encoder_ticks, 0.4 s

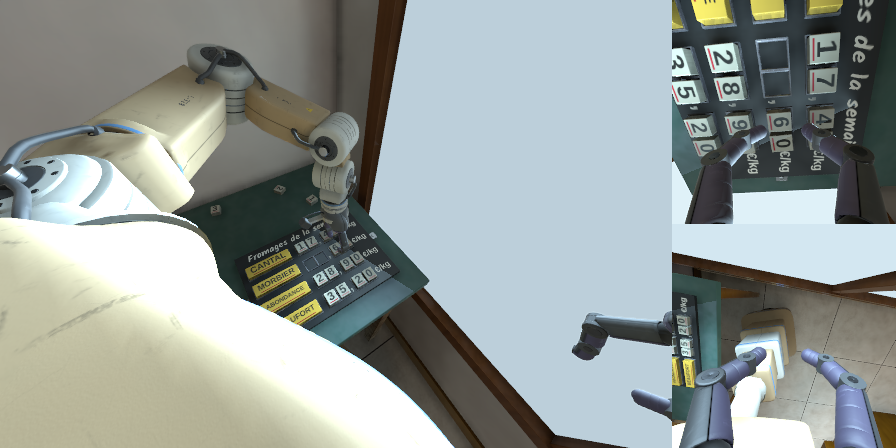R joints 139 25 -112 127 -63 34 -68, 293 -181 1134, 0 0 -100, -18 -98 0, 40, tips 0 -29 146, 0 28 147. L joints 92 40 -110 114 -71 -6 51, 335 271 914, 0 -1 -100, 35 94 -1, 40, tips 0 29 145, 0 -28 146. Torso joints 575. Base. Head 40 52. Camera 75 48 1437, 47 39 -79, 64 -77 0
3627,2328,775,3493,1332,2436,1280,40,0,-29,146,0,28,147,3095,2509,794,3342,1238,1974,2633,40,0,29,145,0,-28,146,575,0,0,2048,2502,2643

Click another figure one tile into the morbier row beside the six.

3626,2328,775,3493,1332,2436,1279,40,0,-29,146,0,28,147,3162,2590,766,3231,1228,2057,2148,41,0,29,146,0,-29,146,575,0,0,2048,2502,2643
